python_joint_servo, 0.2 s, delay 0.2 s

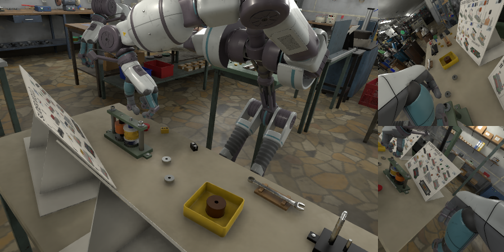R joints 11 79 46 115 91 -79 -2, 573 -532 202, 0 0 -100, 94 35 0, 44, tips 21 26 153, 30 90 155, 6 90 154. L joints 150 2 -118 86 116 -106 172, 684 -69 143, 0 1 -100, 17 -99 -1, 6, tips 24 -39 133, 27 -76 135, 9 -54 93. Torso joints 349. Base. Camera 1152 532 514, -67 -57 -47, -67 74 7
right.servo_j([0.191, 1.373, 0.809, 2.009, 1.597, -1.380, -0.026])
right.gripper.move(0.044)
right.move_thumb(0.021, 0.026, 0.153)
right.move_index(0.030, 0.090, 0.155)
right.move_middle(0.006, 0.090, 0.154)
left.servo_j([2.624, 0.037, -2.051, 1.510, 2.019, -1.844, 2.994])
left.gripper.move(0.006)
left.move_thumb(0.024, -0.039, 0.133)
left.move_index(0.027, -0.076, 0.135)
left.move_middle(0.009, -0.054, 0.093)
torso.move(0.349)
base.move(0.000, 0.000, 0.000)

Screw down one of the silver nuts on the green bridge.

right.servo_j([0.191, 1.374, 0.809, 2.009, 1.597, -1.379, -0.026])
left.servo_j([2.611, 0.035, -2.055, 1.511, 2.012, -1.836, 3.001])
left.gripper.move(0.005)
left.move_thumb(0.024, -0.040, 0.133)
